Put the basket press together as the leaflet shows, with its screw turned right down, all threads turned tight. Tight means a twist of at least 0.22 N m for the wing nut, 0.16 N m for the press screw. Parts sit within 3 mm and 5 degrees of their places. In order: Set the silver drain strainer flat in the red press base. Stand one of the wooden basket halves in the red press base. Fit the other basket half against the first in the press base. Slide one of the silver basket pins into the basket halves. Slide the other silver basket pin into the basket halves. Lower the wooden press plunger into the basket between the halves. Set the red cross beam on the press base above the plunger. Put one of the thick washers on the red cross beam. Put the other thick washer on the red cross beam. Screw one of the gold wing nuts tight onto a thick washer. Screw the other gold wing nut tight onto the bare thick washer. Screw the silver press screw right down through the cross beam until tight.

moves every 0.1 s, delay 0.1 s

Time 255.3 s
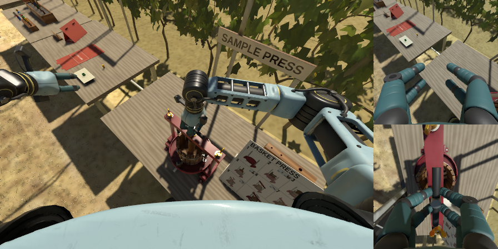C559 R509627318500600500573500569008t518489631i519513631m481512631r481488631e584575300 L398591343496564576600500505039t519528631i519472631m481472631r481528631e376550229

R502498499500511500500m500464474r500534478
R502498499500509500500
R502498499500509500500
R502499499500498500500
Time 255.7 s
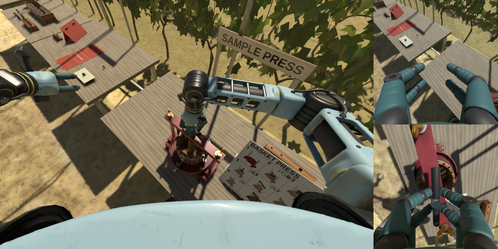C559 R509628318500600500582500558008t518489631i519513631m481512631r481488630e584576300 L398591343496564576600500505039t519528631i519472631m481472631r481528631e376550229

Ri500466478r500532479
hold
hold
hold
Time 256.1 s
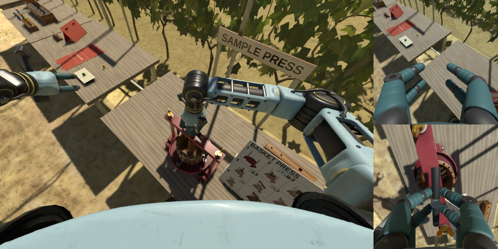C559 R509628318500600500581500559008t518488631i519512631m481512631r481488631e584576300 L398591343496564576600500505039t519528631i519472631m481472631r481528631e376550229

R501499499500505500500
R501499499500508500500
R501499499500508500500
hold
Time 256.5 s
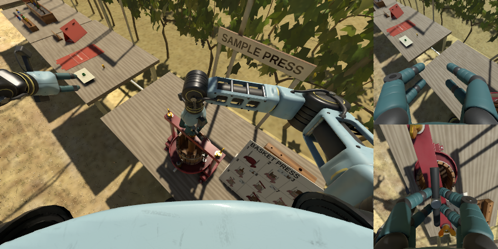C559 R509628319500600500584500555008t518488631i519512631m481513631r481489630e583576300 L398591343496564576600500505039t519528631i519472631m481472631r481528631e376550229

R502499499
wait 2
Rt501515493i500481491m500478489r500517491
Rt500499500i500499500m500501500r500501500
Rt500498500i500502500m500502500r500498500
Rt500497500i500504500m500504500r500496500
